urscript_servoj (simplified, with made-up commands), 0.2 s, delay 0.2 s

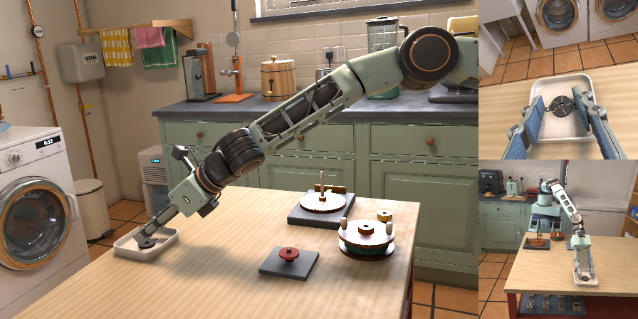R joints -24 74 22 47 -78 19 -114, 808 440 44, 74 29 -61, 36 -93 -1, 47. Torso joints 327. Base. Camera 119 920 431, 63 -72 -30, -77 -63 -9
servoj([-0.4141, 1.2926, 0.3780, 0.8187, -1.3589, 0.3401, -1.9972])
rq_move(168)
set_torso([0.327])
set_base([0.000, 0.000, 0.0000])

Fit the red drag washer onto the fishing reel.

servoj([-0.3454, 1.1437, 0.4988, 0.9739, -1.2233, 0.4748, -2.1446])
rq_move(158)
set_base([0.000, 0.000, -0.0001])
